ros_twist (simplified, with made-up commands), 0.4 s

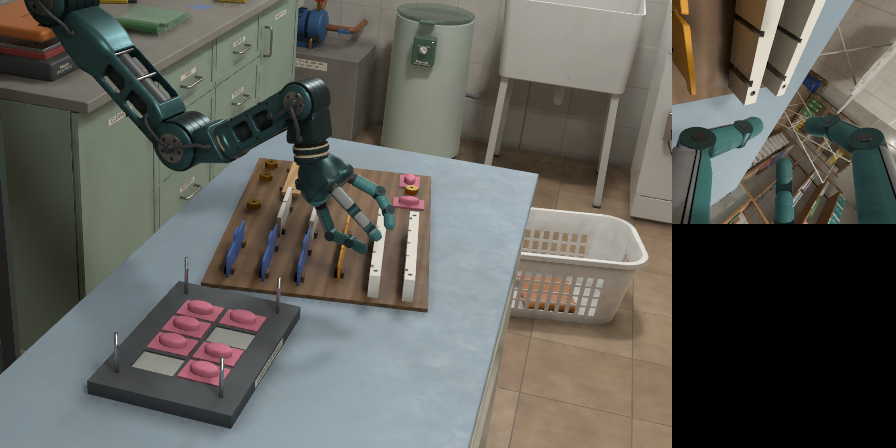R 614 -362 122, 67 -45 -59, 54 -25 80, 50, tips 0 -33 153, 29 17 153, -29 17 152. Base. Camera 364 -1720 800, 12 89 -44, 99 -10 8

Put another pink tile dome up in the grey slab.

twist: {linear: {x: 0.110, y: 0.132, z: 0.000}, angular: {x: -0.89, y: 0.51, z: 0.97}}
gripper: {position: 0.050}
thumb: {thumb_x: 0.000, thumb_y: 0.000, thumb_z: 0.000}
index: {index_x: 0.000, index_y: 0.000, index_z: 0.000}
middle: {middle_x: 0.000, middle_y: 0.000, middle_z: 0.000}
cmd_vel: {linear: {x: 0.000, y: 0.000}, angular: {z: 0.000}}
